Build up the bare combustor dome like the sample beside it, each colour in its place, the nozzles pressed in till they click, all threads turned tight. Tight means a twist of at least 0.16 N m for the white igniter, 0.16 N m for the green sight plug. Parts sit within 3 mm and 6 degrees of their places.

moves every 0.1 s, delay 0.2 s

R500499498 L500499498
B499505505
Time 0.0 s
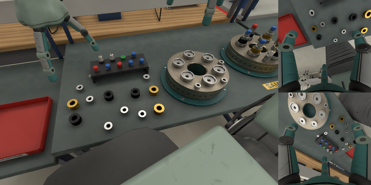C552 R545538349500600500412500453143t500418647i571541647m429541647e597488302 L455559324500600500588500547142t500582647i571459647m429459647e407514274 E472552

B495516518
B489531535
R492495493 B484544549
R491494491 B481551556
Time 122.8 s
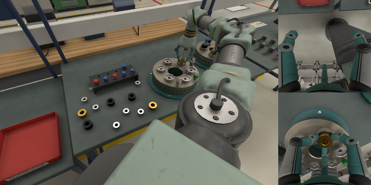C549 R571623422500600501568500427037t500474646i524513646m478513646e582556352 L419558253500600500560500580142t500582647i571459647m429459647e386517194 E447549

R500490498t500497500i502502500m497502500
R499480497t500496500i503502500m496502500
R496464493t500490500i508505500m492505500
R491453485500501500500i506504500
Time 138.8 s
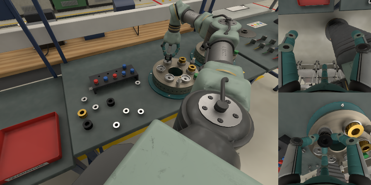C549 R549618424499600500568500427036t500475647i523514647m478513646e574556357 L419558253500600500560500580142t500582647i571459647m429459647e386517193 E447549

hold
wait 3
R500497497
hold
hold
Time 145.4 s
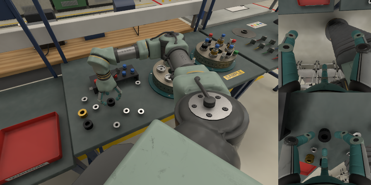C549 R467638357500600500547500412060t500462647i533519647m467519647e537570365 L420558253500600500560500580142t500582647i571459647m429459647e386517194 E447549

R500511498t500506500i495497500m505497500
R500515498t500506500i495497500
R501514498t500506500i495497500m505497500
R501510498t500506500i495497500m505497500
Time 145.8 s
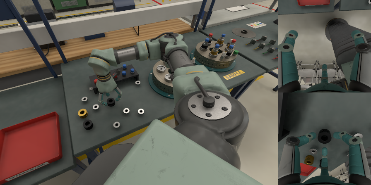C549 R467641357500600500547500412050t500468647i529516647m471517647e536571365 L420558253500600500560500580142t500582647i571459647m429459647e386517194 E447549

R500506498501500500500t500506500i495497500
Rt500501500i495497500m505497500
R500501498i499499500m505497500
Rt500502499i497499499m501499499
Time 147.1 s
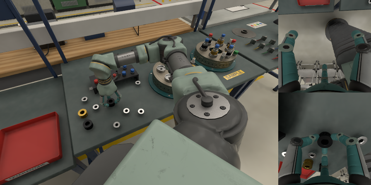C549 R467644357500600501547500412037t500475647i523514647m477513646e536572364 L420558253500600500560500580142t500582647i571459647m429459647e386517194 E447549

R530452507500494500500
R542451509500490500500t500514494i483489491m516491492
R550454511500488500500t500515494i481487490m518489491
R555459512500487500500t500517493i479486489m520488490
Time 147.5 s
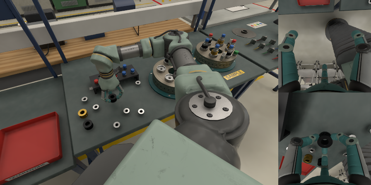C549 R473632359500600501551501414037t500475647i523514647m477513646e545565365 L420558253500600500560500580142t500582647i571459647m429459647e387517194 E447549

R557463514500487500500m520489490
R559467514499486499500
R561470514499486499500
R562473514500486500500
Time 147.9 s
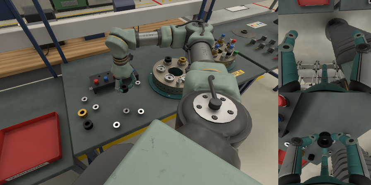C549 R491619364500600501563501422036t500475647i523513647m478513646e564558361 L420558253500600500560500580142t500582647i571459647m429459647e386517194 E447549

R563475515500486500500
R564477515500486500500
R565479515500486499500
R565482515500486499500
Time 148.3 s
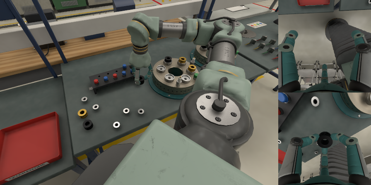C549 R511611369500600500574500433036t500475647i523513647m478513646e582555352 L420558253500600500560500580142t500582647i571459647m429459647e386517194 E447549

R565485515500486499500e541498468
R566488516500486500500e537500468
R566492516500486500500
R567496516500486500500
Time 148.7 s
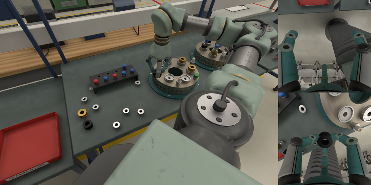C549 R532606375500600500584500446036t500475647i523513647m478513646e596554342 L419558253500600500560500580142t500582647i571459647m429459647e386517194 E447549

R566503515500486499500
R565511515501486499500
R556520513501487499500e518500477
R544529510501489500500e511506486
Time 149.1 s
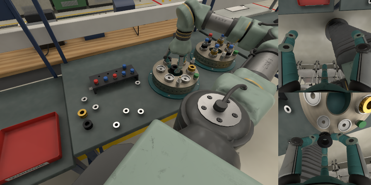C549 R554606380500600499591500459036t500475647i523513647m478513646e606552331 L419558253500600500560500580142t500582647i571459647m429459647e386517194 E447549

R529531506500493500500
R516528503500496500500
R507519500
R502509499
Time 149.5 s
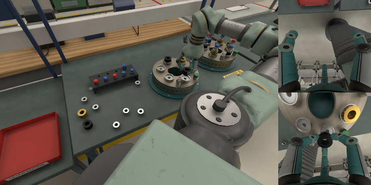C549 R567615384500600499595500470036t500475647i523513647m478513646e609554327 L419558253500600500560500580142t500582647i571459647m429459647e386517194 E447549

hold
hold
hold
hold
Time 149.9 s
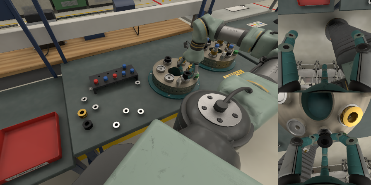C549 R569619384500600500596500471036t500475647i523513647m478513646e609554327 L419558253500600500560500580142t500582647i571459647m429459647e386517194 E447549

R500499499
R499500499
R498501499
R499502498
R499503498
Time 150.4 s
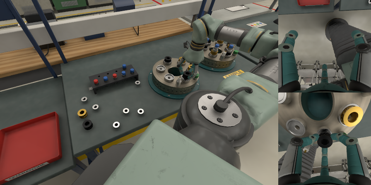C549 R568619384500600500596500471036t500475647i523513647m478513646e609555327 L419558253500600500560500580142t500582647i571459647m429459647e386517194 E447549

R500503498
R500504499
R500504499501500500500
R500503499
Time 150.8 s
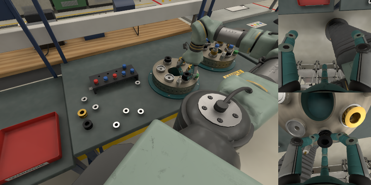C549 R568621384500600500596500471036t500475647i523513647m478513646e609555327 L419558253500600500560500580142t500582647i571459647m429459647e386517194 E447549

hold
hold
hold
R501499498t500513495i484490493m515491493
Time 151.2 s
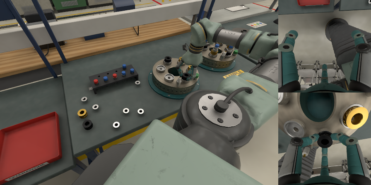C549 R568623385500600500596500471036t500475647i523513647m478513646e609555327 L419558253500600500560500580142t500582647i571459647m429459647e386517194 E447549

R501500498t500504498i494496498m505497498
R500499498t500499500i501500500m499500500
R500497498t500498500i502501500m498501500
R500490499t500497500i503501500m497502500
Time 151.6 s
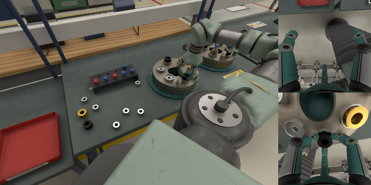C549 R568623385500600501596500471038t500474647i524514647m477514646e609555327 L419558253500600500560500580142t500582647i571459647m429459647e386517194 E447549

R499481499t500496500i503502500m497502500
R496466497500503500500t500489500i508505500m491505500e499494501
R489455493500506500500t500491500i506504500m493504500e498491502
R477450487500510500500e494493508
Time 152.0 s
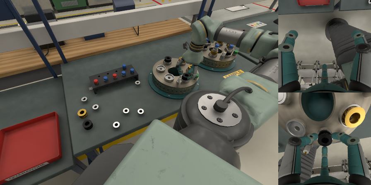C549 R568618384500600500596500471049t500468647i528516647m473516646e609554327 L419558253500600500560500580142t500582647i571459647m429459647e386517194 E447549

R464452481500513500500
R453461475500516500500
R446472472499517500500
R442483469499517500500
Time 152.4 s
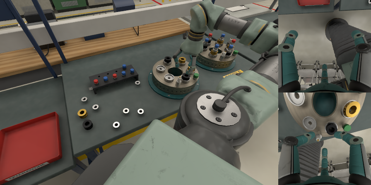C549 R558603380500600501591500458060t500462647i532519647m468519646e607552329 L419558253500600500560500580142t500582647i571459647m429459647e386517194 E447549

R440490468499517500500
R439496468500517500500e470508534
R438501468500517500500
R438505468500517500500
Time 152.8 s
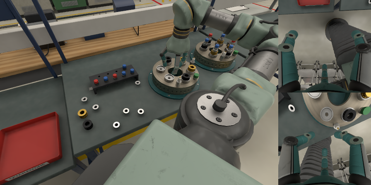C549 R539599370500600500581500441060t500462647i532519647m467519646e600553338 L419558253500600500560500580142t500582647i571459647m429459647e386517194 E447549

R439507468500517501500
R439510468500517501500
R440512468500517501500
R440514468499517500500
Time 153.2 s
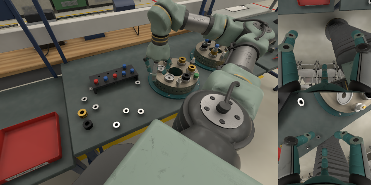C549 R518601360500600501569500427060t500462647i532519647m467519646e587554349 L419558253500600500560500580142t500582647i571459647m429459647e386517194 E447549

R440515468499518500500
R440517468500518501500
R441519469500518501500
R441521469500517501500e431511520
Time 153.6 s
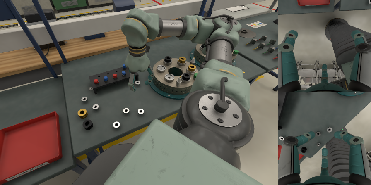C549 R499607350501600500553500415060t500462647i532519647m467519646e567555360 L420558253500600500560500580142t500582647i571459647m429459647e386517194 E447549

R442522469500517501500
R442523470500517501500
R443524470500517501500
R443526470500517500500
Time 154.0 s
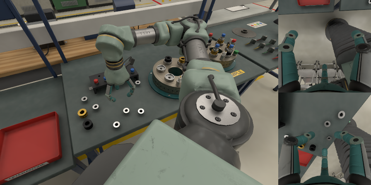C549 R479613340500600500536500407060t500462647i532519647m467519646e545558365 L420557253500600500560500580142t500582647i571459647m429459647e387517194 E447549

R444527470500517500500
R445529471500517500500
R448531472500517501500
R453532475500515501500
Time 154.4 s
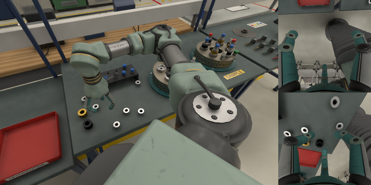C549 R461623331501600500517500402060t500462647i532519647m467519646e522566365 L420557253500600500560500580142t500582647i571459647m429459647e387517194 E447549

R461531479500512501500
R473527485
R484522490
R493513495
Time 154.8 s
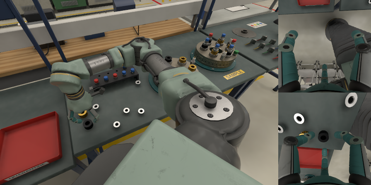C549 R447633324501600499503499400060t500462647i532519647m467519646e508575360 L420557253500600500560500580142t500582647i571459647m429459647e387517194 E447549

hold
R500501499
hold
hold
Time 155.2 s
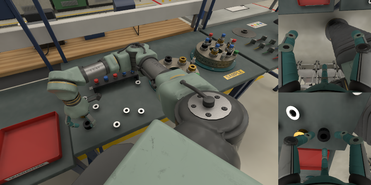C549 R445637323500600500502500400060t500462647i532519647m467519646e506577359 L420557253500600500560500580142t500582647i571459647m429459647e387517194 E447549

hold
R500505500t500505500i495497500m504498500
R500512502
R501516502501500500500t500505500i495497500m504497500
R501515501t500505500i495497500m504497500
R501510500t500505500i495497500m504498500
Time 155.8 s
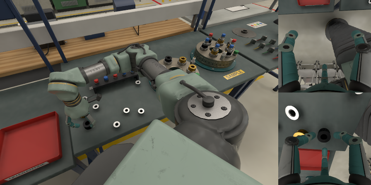C549 R445639323500600500502500400052t500467647i529517647m470517646e506579358 L420557253500600500560500580142t500582647i571459647m429459647e387517194 E447549

R500507499t500505500i495497500m504498500
Rt500505500i495497500m504498500
Rt500505500i499499499m504498500
Rt500500499m504498500
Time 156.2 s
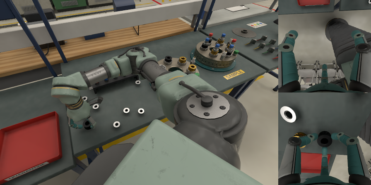C549 R445643324500600500502500400041t500472647i524514647m475515646e506581358 L420557253500600500560500580142t500582647i571459647m429459647e387517194 E447549

R501499499t500506497i491495496m507496497
Rt500511495i483490493m512492494
Rt500513496i482490493m513492494
Rt500512496
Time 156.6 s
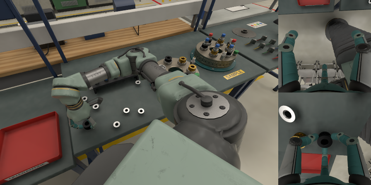C549 R445644324500600500502500400038t500474646i523513647m477514646e506581358 L420557253500600500560500580142t500582647i571459647m429459647e387517194 E447549

Ri485491493m514493494
R501493500
R503484501
R509472507
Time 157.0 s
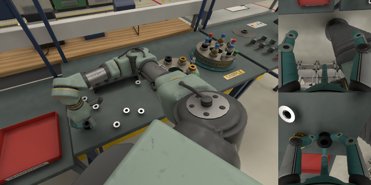C549 R445643324500600500502500400037t500474646i522513647m477513646e506581358 L420557253500600500560500580142t500582647i571459647m429459647e387517194 E447549

R520461516500498500500
R531456526500496500500t500512495i484490492m515492493
R541457534500494500500t500514494i482489491m517491492
R548463540500493500500t500515494i480488490m519490491
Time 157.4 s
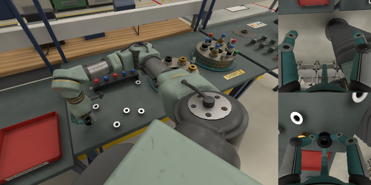C549 R450633328500600500504500400037t500474646i522513647m477513646e512574361 L420557253500600500560500580142t500582647i571459647m429459647e387517194 E447549

R551468543500492500500t500516493i479487489m520490490
R553473545500492500500
R553476545500492500500
R554479545500492499500
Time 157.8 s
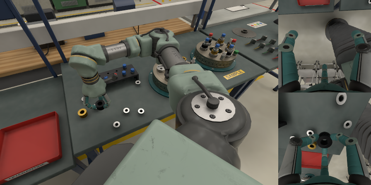C549 R465622342500600500512500401036t500475646i522513646m477513646e532565366 L420557253500600500560500580142t500582647i571459647m429459647e387517194 E447549

R554481545500492499500
R554483546500492499500
R554484546500491500500
R555486546500491500500
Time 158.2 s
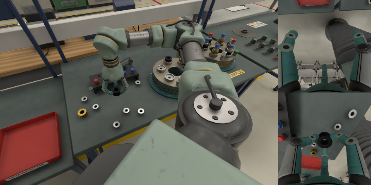C549 R483617357500600500521500402036t500475646i522513647m477513646e553559364 L420557253500600500560500580142t500582647i571459647m429459647e387517194 E447549

R555487546501491500500
R555489546501492500500
R555491546501492500500
R556493547500492500500
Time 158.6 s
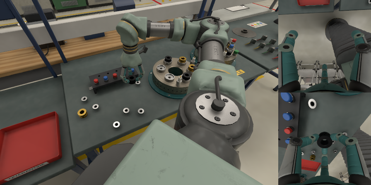C549 R500613373500600500531500405036t500475646i522513646m477513646e570556359 L420557253500600500560500580142t500582647i571459647m429459647e386517194 E447549

R556494547500492499500
R556496547500491499500
R555499546501491499500
R553504544501492500500
